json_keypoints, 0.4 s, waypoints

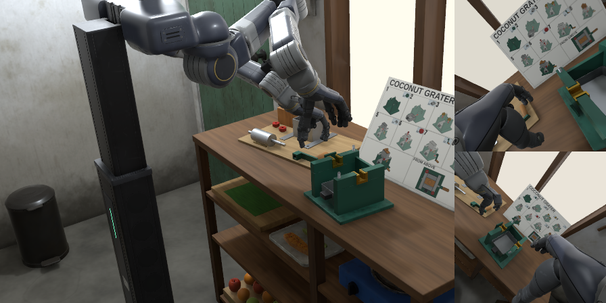R 304 -333 308, 0 1 -100, 98 21 0, 96, tips 15 -12 123, 21 106 124, 4 106 125, -13 107 122, -28 104 102. L 464 -71 141, 0 -2 -100, -100 -1 0, 65, tips 15 -7 124, 24 -87 126, 6 -88 125, -10 -40 66, -21 -39 60. Base. Camera -471 -1397 870, 40 82 -42, 87 -47 -10
{"right": {"points": [304.4, -333.6, 428.2, 247.1, -345.1, 308.4, 360.5, -320.7, 308.0], "thumb": [15.0, -12.0, 123.1], "index": [21.1, 105.7, 124.2], "middle": [3.9, 106.3, 125.3], "ring": [-12.5, 106.7, 121.6], "little": [-28.1, 104.4, 102.2]}, "left": {"points": [463.6, -69.2, 260.8, 421.2, -71.4, 140.8, 506.4, -70.7, 140.9], "thumb": [14.8, -7.1, 124.4], "index": [23.5, -87.2, 125.5], "middle": [6.4, -87.6, 125.1], "ring": [-9.9, -40.3, 66.0], "little": [-21.2, -39.1, 59.6]}, "base": [0.0, 0.0, 0.000]}

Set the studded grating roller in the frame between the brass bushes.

{"right": {"points": [304.1, -333.1, 428.3, 246.8, -344.7, 308.5, 360.2, -320.3, 308.0]}, "left": {"points": [471.1, 71.6, 240.0, 428.2, 66.1, 120.0, 514.0, 73.8, 119.9], "thumb": [14.9, -6.7, 124.4], "index": [23.5, -87.9, 125.5], "middle": [6.3, -88.2, 125.2], "ring": [-10.2, -40.3, 66.5], "little": [-20.6, -39.1, 59.3]}}
